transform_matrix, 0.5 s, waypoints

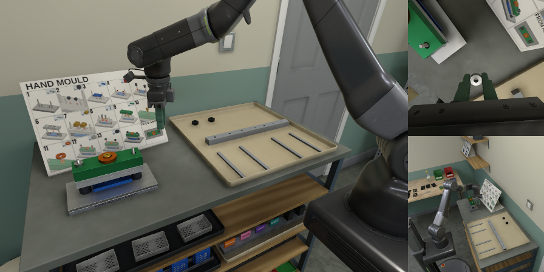R 567 364 158, 0 -1 -100, 87 -49 0, 21. Base. Camera -113 575 499, 77 -42 -48, -46 -89 3
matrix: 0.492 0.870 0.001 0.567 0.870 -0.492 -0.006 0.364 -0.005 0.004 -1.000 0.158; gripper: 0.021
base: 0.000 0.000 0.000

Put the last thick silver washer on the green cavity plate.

matrix: 0.489 0.872 0.000 0.517 0.872 -0.489 -0.005 0.466 -0.004 0.002 -1.000 0.160; gripper: 0.000
